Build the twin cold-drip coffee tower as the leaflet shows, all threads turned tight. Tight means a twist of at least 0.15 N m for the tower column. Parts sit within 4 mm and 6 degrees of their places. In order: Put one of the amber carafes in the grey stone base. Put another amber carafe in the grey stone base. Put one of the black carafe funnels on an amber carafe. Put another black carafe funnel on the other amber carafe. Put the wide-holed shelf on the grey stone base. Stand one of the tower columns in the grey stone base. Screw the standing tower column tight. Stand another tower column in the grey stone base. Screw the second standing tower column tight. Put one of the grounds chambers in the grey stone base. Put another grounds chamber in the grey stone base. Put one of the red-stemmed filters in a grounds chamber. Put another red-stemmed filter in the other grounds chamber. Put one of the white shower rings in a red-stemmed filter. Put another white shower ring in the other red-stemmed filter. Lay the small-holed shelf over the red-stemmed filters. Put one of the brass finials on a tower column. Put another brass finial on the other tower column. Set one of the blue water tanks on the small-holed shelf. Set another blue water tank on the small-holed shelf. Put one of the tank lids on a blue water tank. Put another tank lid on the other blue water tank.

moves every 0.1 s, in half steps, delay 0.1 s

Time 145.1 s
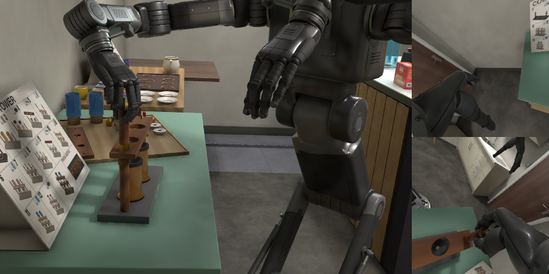C519 R460570489500600501570501428013t514533623i524561624m506560624r490540563l479539557e465525576 L532548439500600500569500572096t515512623i521394624m504394625r487393622l472396602e628492447

R502496500498590498500t506534484r500500497l500500498
R502496500498584498500t506533485r500500497l500500498e491476540
R504498500500580500500t505531486i497483493m501488494l500500498
R504498500500580500500t504526490i497486495m501490496r500501497l500501498
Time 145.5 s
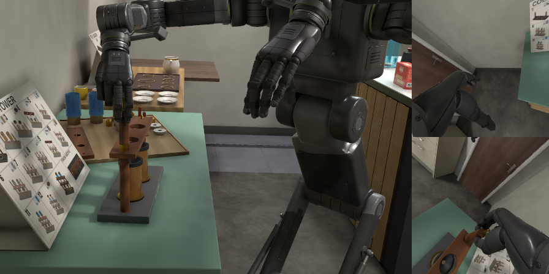C519 R460570489500600500510500401012t514533623i524561625m505559624r490540560l479540554e461523590 L532548439500600500569500572096t515512623i521394624m504394625r487393622l472396602e628492447

R504498500500584500500t504523491i498488496m501492496l500501498
R504498500500588500500t504520493i498490497m500493497
R502498498500592500500t503518494m500493497r499501499l500501499
R502498498500600500500t503517494m500493497l500501499
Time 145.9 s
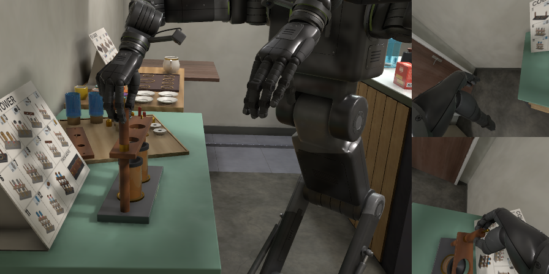C519 R460570489500600500451500413013t514533624i524561625m506560624r490541557l478541552e461520589 L532548439500600500569500572096t515512623i521394624m504394625r487393622l472396602e628492447

R502498500502602500500t504518494m500494497r500501499
R502498500502604500500r500502499
R500498500502606500500t505521492i498489496m500492496e534504409
R500498500502602500500
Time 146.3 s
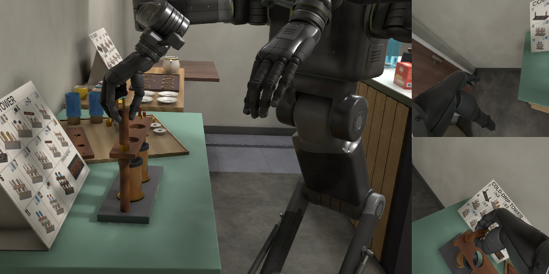C519 R460570489500600499405500469013t514532624i524561625m506560624r490542556l478542551e465521575 L532548439500600500569500572096t515512623i521394624m504394625r487393622l472396602e628492447

R502496500502574500500t505523492i498489496
R502496500502534500500t506525491i498488496
Rm500490496
Rt507524491
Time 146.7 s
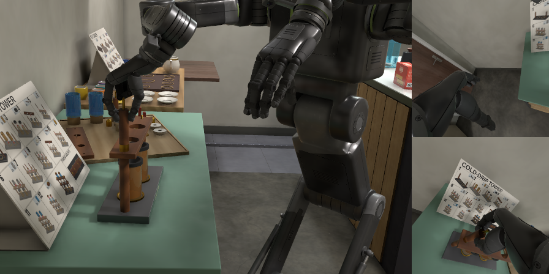C519 R460570489500600500402500520013t513532624i524560625m506560624r490543556l478542551e471523562 L532548439500600500569500572096t515512623i521394624m504394625r487393622l472396602e628492447

Rt506521492i498489496m500491496
Rt502510497i499495498m500496498
R500498500500496498500t499500500i499500500m500501500
R500498500500482498500t500499500i500501500
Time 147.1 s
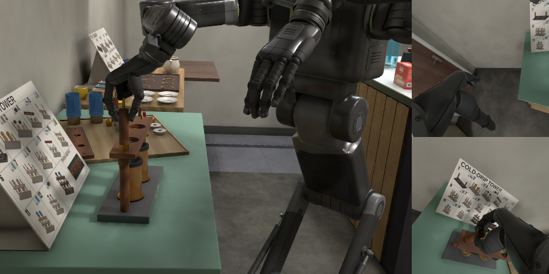C519 R460570489499600500402499520014t513532624i524561625m506560624r490543556l478542551e471523562 L532548439500600500569500572096t515512623i521394624m504394625r487393622l472396602e628492447

R500498502502464500500t500499500i500502500m500502500
R500498504502440500500t501499500i500502500m500502500e475488548
R500498504500416498500t501497500i500504500m500503500
R500498506500404498500t501496500i500504500m500505500r500498504l500498504
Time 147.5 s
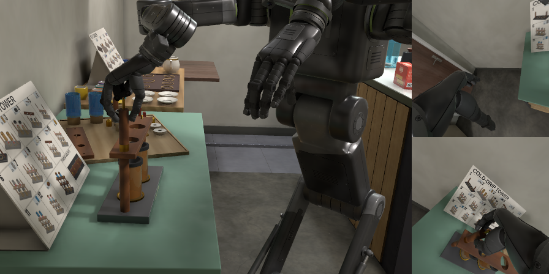C519 R460570488499600500400499493019t513529624i524563625m506564625r490543556l478542551e468521568 L532548439500600500569500573096t515512623i521394624m504394625r487393622l472396602e628492447

R500500506500398500500t502496500i500504500m500503500r500499503l500499503e474498581
R502500504500396500500t501498500r500498506l501498506
R500498504500398498500t501500500r500500504l500500503
R500498504500406498500r500500504l500500503e491494546
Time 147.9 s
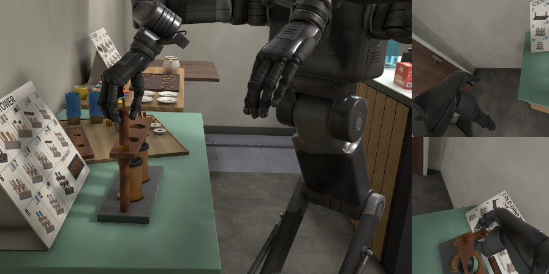C519 R460570489499600500431500428027t514525624i524567625m506567625r490541560l478540555e462520585 L532548439500600500569500572096t515512623i521394624m504394625r487393622l472396602e628492447

R498498502498414498500r500500502l500500502
R500498502498420498500r500500502
R500498502500422498500r500500502
R500498502500422500500l501500501
